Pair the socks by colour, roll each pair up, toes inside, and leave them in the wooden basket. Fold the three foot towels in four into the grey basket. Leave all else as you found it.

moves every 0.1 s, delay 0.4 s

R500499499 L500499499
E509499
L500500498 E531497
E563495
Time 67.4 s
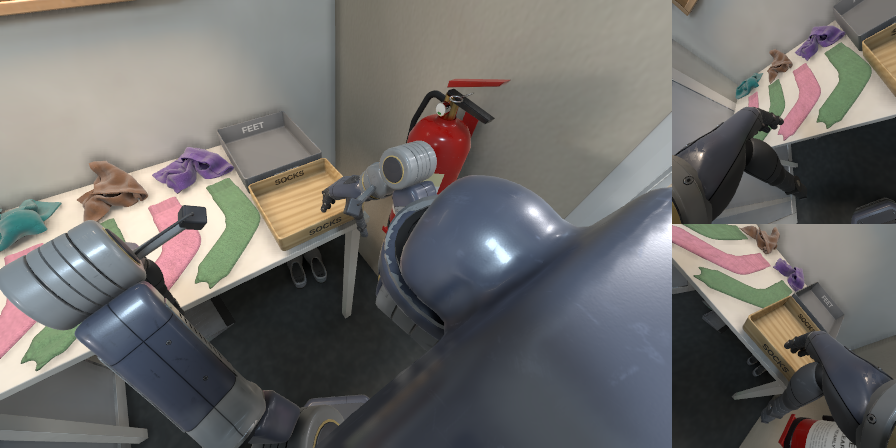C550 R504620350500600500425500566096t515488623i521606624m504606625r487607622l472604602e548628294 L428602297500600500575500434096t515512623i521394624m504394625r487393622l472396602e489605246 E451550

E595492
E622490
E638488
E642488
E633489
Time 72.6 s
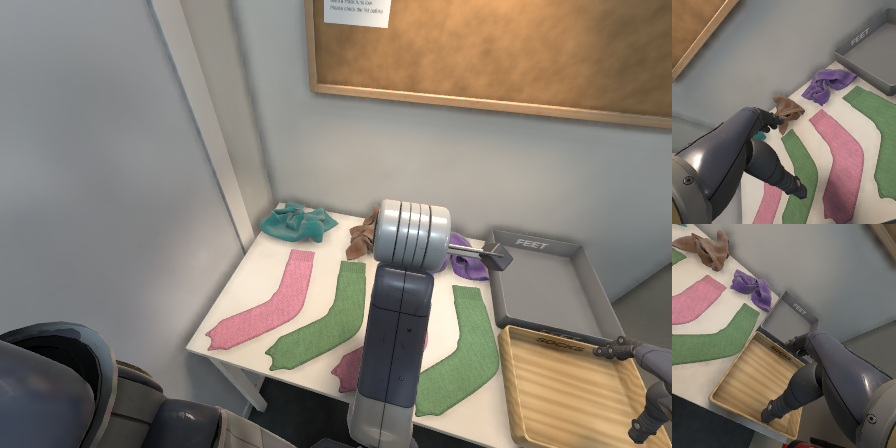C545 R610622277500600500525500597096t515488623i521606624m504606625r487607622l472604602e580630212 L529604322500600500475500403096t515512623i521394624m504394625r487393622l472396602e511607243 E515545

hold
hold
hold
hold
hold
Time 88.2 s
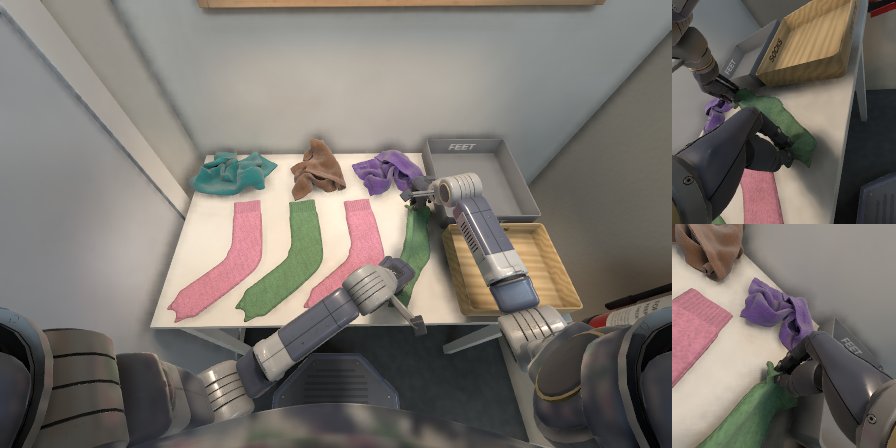C558 R558664368500600500488500599000t515538625i522550626m505549625r488547622l473549609e582621267 L535664303500600500429500430000t516462625i522449626m508450626r488454622l473451609e451631245 E500558

R483469493 L486468504
R481476494 L484476503
R480483496 L484484501
R479491498 L483492500
R479497499e498496509 L481498499
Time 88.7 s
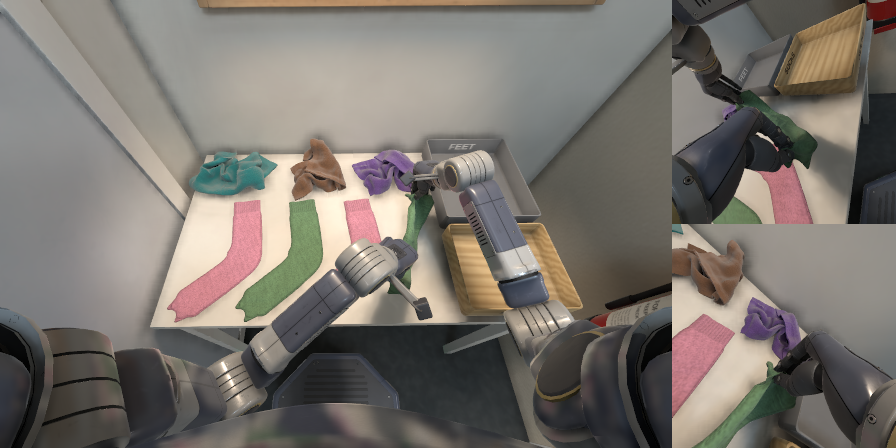C558 R554647365500600500488500599000t515539625i522550626m505549625r488547622l473549609e584619269 L532647305500600500429500430000t516462625i522449626m508450626r488454622l473451609e456631248 E500558

R477499499 L479500498
R476499499 L477500499
R474500498 L475500499
R472500498 L473499499500500501500
R470500499 L471499499
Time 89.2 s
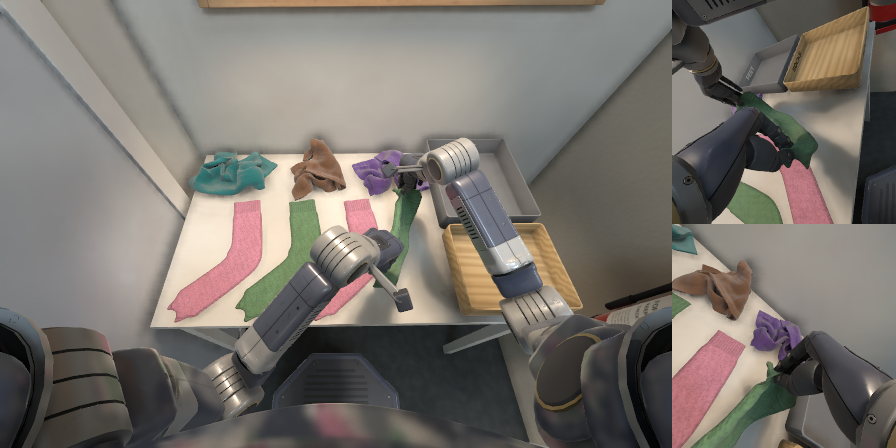C558 R543640363500600500488500599000t515539625i522550626m505549625r488547622l473549609e583617274 L522640306500600499429500430000t516462625i522449626m508450626r488454622l473451609e455631247 E500558

R469499499 L470500499
R468499499 L468500499
R466499498e488494516 L465500499
R464500498e487493517 L463500498
R464499499 L463500498
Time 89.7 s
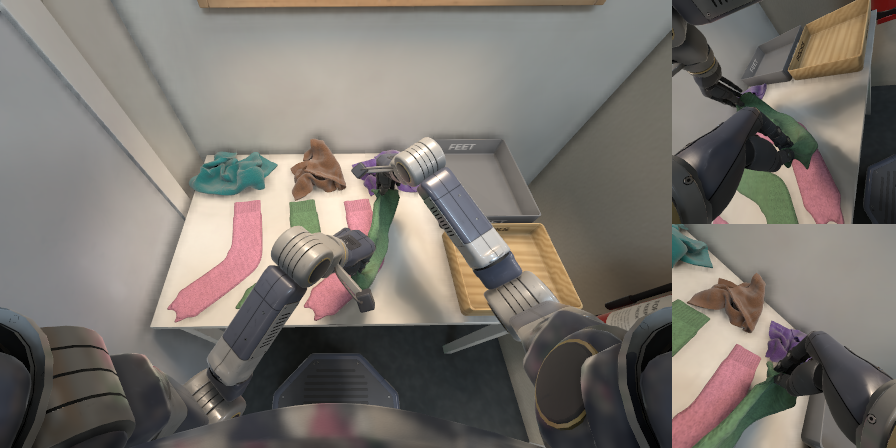C558 R528640363500600500488500599000t515539625i522550626m505549625r488547622l473549609e578616279 L508640306499600500429499430000t516462625i522449626m508450626r488454622l473451609e448632242 E500558

R464500499 L464499499
R466499499 L466499499
R473499498 L472500499
R480499499 L479500499
R490500499 L489500499
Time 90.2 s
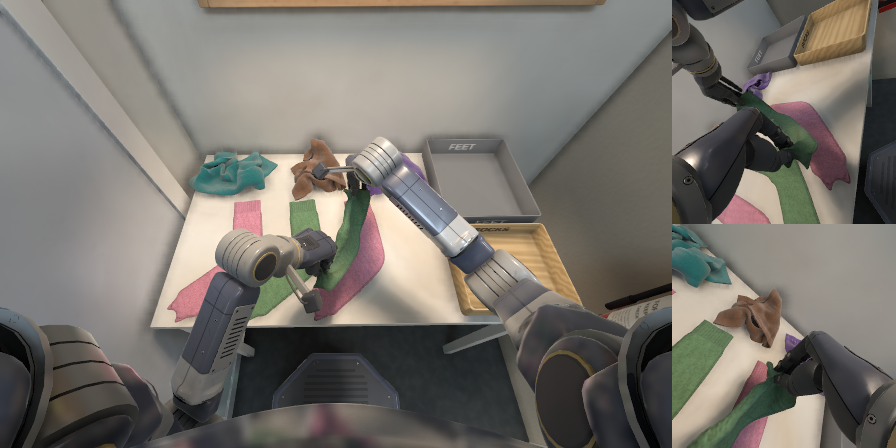C558 R509640363501600500488500599000t515539625i522550626m505549625r488547622l473549609e571613288 L489640306500600500429499430000t516462625i522449626m508450626r488454622l473451609e441631233 E500558

hold
hold
hold
hold
hold
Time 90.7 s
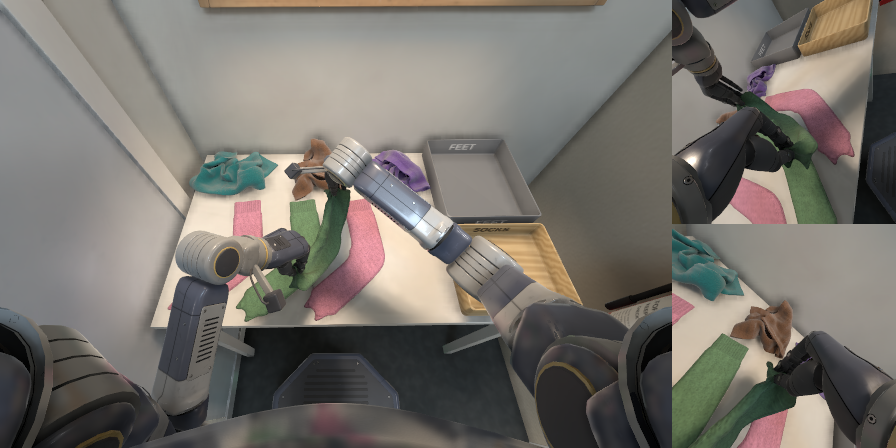C558 R497640362501600500488500599000t515539625i522550626m505549625r488547622l473549609e563611293 L477640306500600500429499430000t516462625i522449626m508450626r488454622l473451609e440630228 E500558

L501499499
R501500498 L502500498
hold
hold
hold
hold
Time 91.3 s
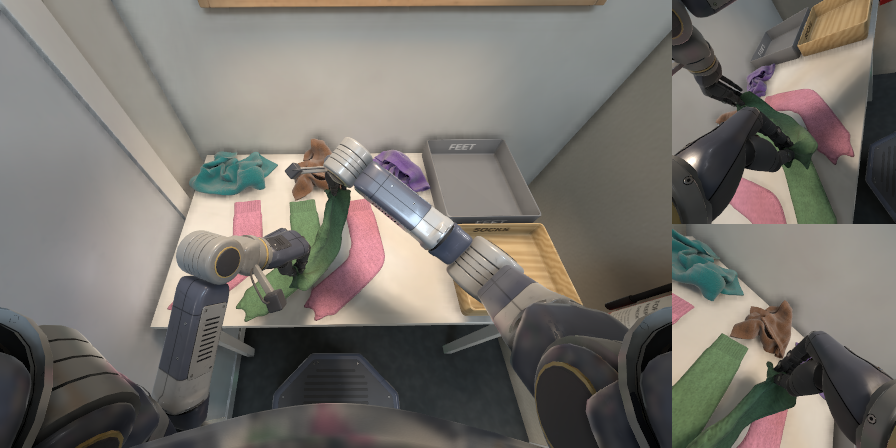C558 R498640362500600500488500599000t515539625i522550626m505549625r488547622l473549609e563611293 L478640306499600499429499429000t516462625i522449626m508450626r488454622l473451609e440630228 E500558

R500504499 L500504499
R499509499 L499509499
R499514499 L498514499
R498517499 L497517499
R496518499e499502498 L496519499
R494520499 L495520499e490496490
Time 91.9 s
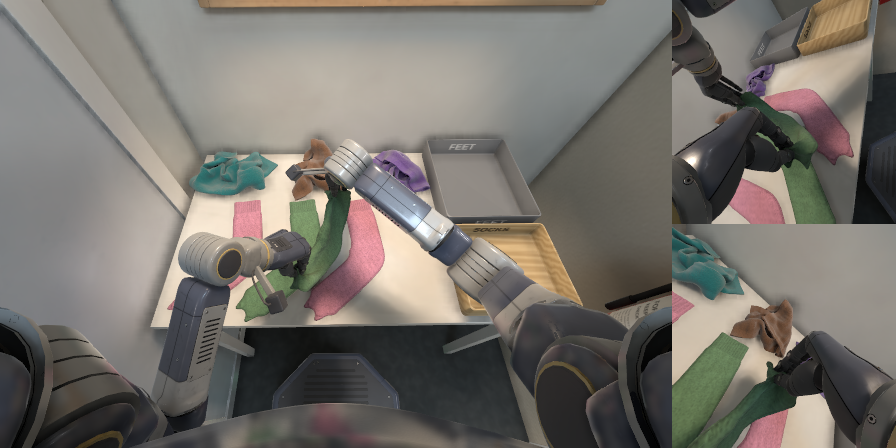C558 R498641362500600500488500599000t515539625i522550626m505549625r488547622l473549609e563611293 L478641306499600499429499430000t516462625i522449626m508450626r488454622l473451609e439630227 E500558

R492520499 L492520499
R489519499 L489519499
R487517499 L487518499
R486517499 L486517499
R486516499 L485516499
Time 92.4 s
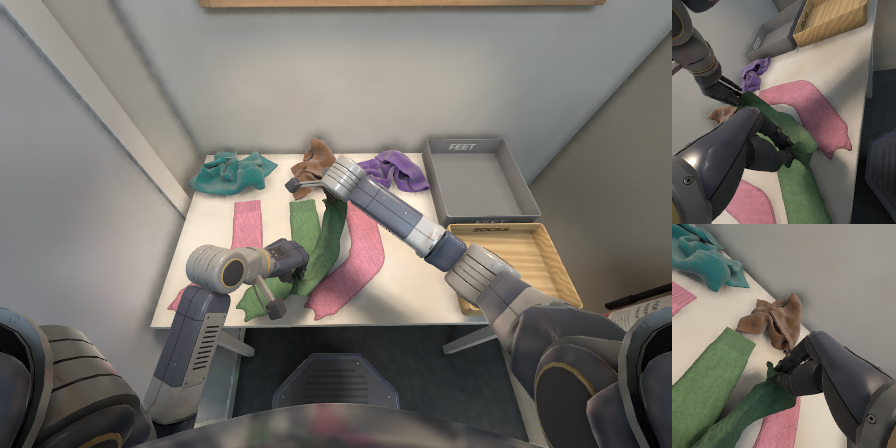C558 R495652362500600500488500599000t515539625i522550626m505549625r488547622l473549609e562613291 L475652306499600499429499430000t516462625i522449626m508450626r488454622l473451609e435628222 E500558

R485514499 L484515499
R484513499 L483514499
R483513499 L483513499
R482512499 L483512499
R482512499 L483512498
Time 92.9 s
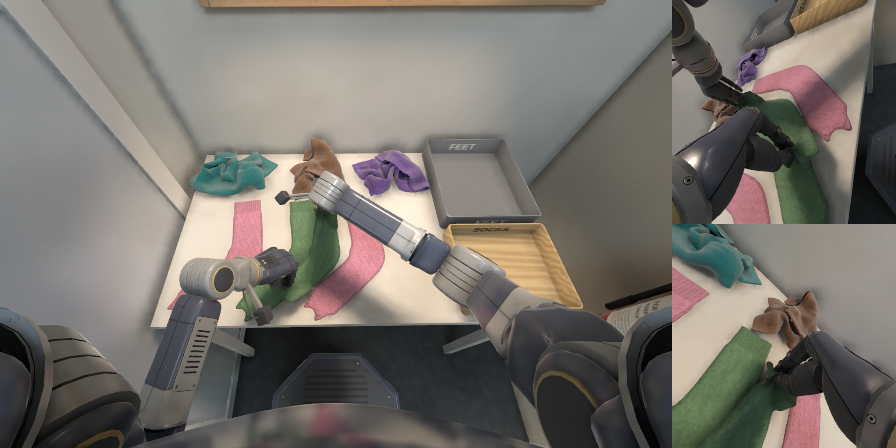C558 R488661362501600500488500599000t515539625i522550626m505549625r488547622l473549609e557614291 L468661306499600499429499430000t516462625i522449626m508450626r488454622l473451609e433626216 E500558

R483511499 L483511498
R485509499 L484509499
R488506499 L487507499
R491504499 L491505499
R495502499 L496502499
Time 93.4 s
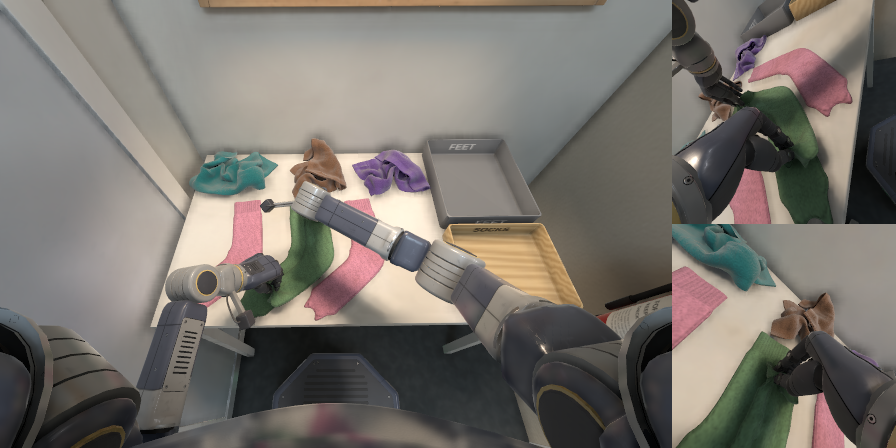C558 R478669362500600500488500599000t515539625i522550626m505549625r488547622l473549609e549612293 L458669305499600499429499430000t516462625i522449626m508450626r488454622l473451609e433624213 E500558

hold
hold
hold
hold
R502494499 L501495499
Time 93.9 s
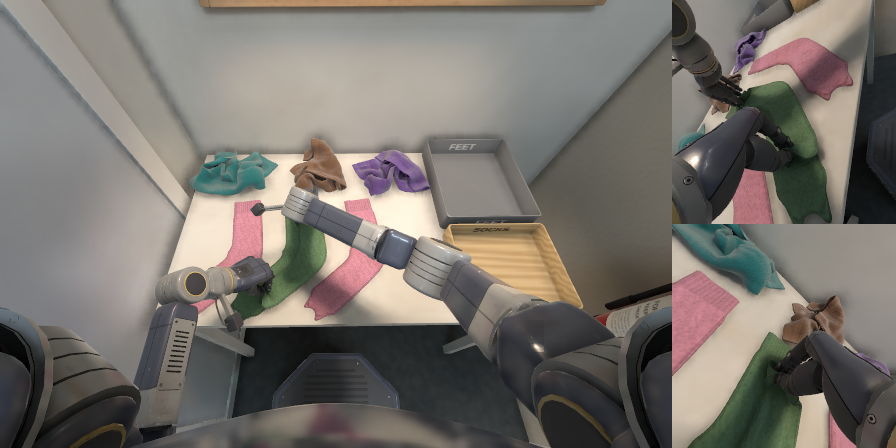C558 R473672362501600500488500599000t515539625i522550626m505549625r488547622l473549609e543610294 L453672305500600499429499430000t516462625i522449626m508450626r488454622l473451609e434624213 E500558

R503488499e506498503 L502489499
R505483499e508497504 L505483499
R507479499 L507479500
R509477499 L510477499
R512476499 L512476499
R515476499 L515476499
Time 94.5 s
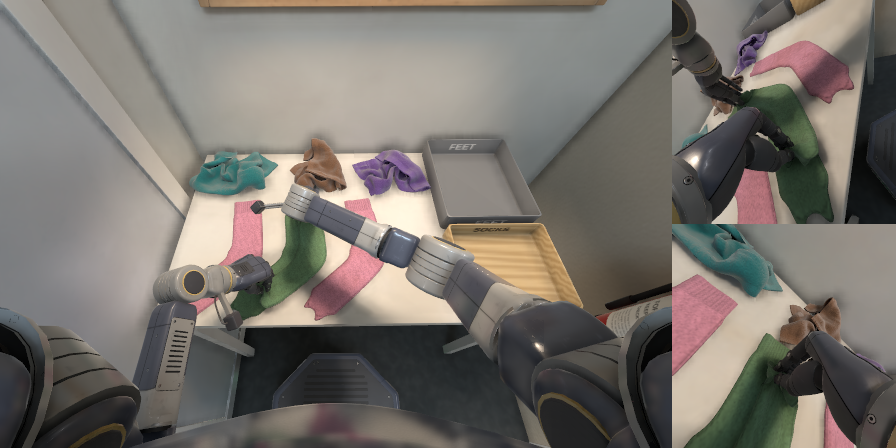C558 R473668362500600500488500599000t515539625i522550626m505549625r488547622l473549609e544610295 L453668305500600499429499429000t516462625i522449626m508450626r488454622l473451609e434624213 E500558

R517476499 L517477500
R514476499 L514477499
R509477498 L509476498
R504477496 L505477496
R501478493e503494505 L501479493
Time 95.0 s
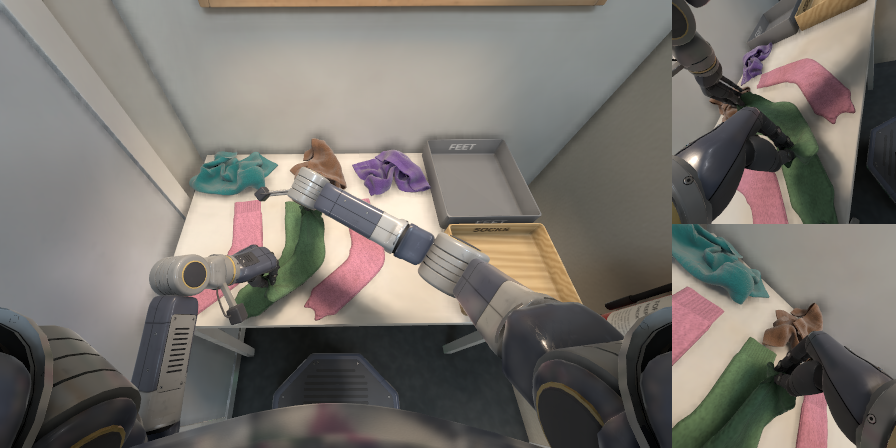C558 R480656362500600500488500599000t515539625i522550626m505549625r488547622l473549609e550610295 L459656305499600500429499429000t516462625i522449626m508450626r488454622l473451609e435626215 E500558

R501482493 L500483492
R501486494 L501487493
R500492496 L501493496
R500497498
hold
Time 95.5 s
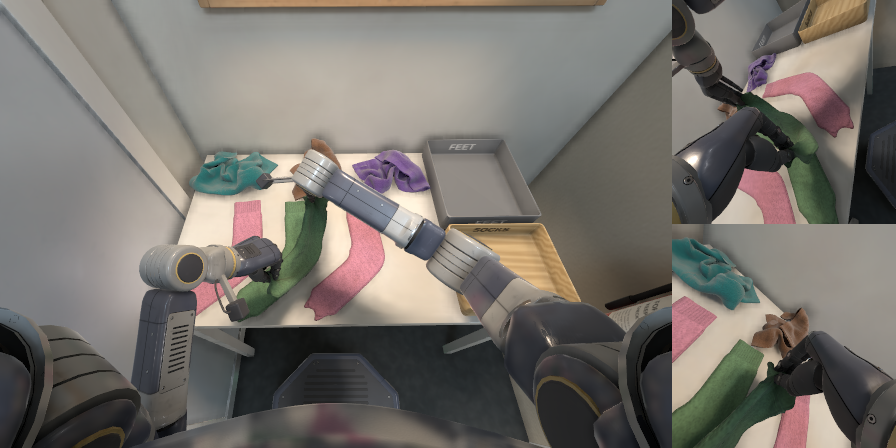C558 R483644360500600500488500599000t515539625i522550626m505549625r488547622l473549609e554609296 L463644304499600500429499429000t516462625i522449626m508450626r488454622l473451609e437628220 E500558

hold
L500499499
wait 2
R497502500 L497502500
R492505501 L494505500
R489508501 L491510500
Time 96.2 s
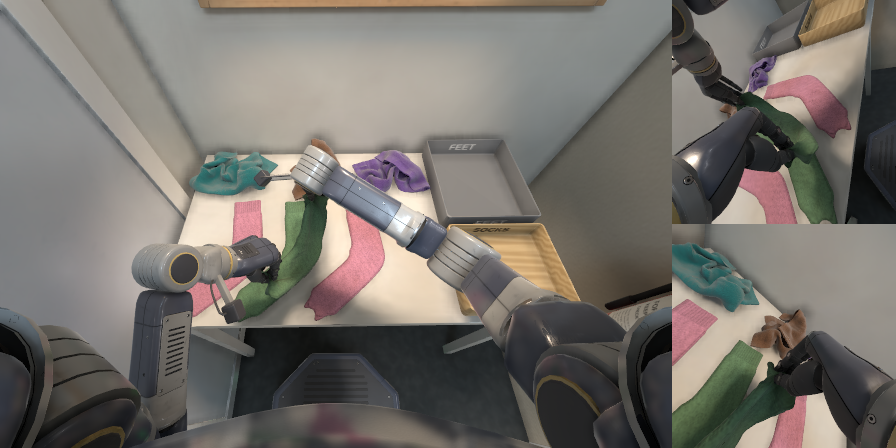C558 R483641359500600500488500599000t515539625i522550626m505549625r488547622l473549609e554608297 L463641302499600499429499430000t516462625i522449626m508450626r488454622l473451609e437628220 E500558

R488511501 L490513500
R490515500 L491516499
R492517499 L493518499e492496490
R493519499 L493519498
R492519499 L492518499
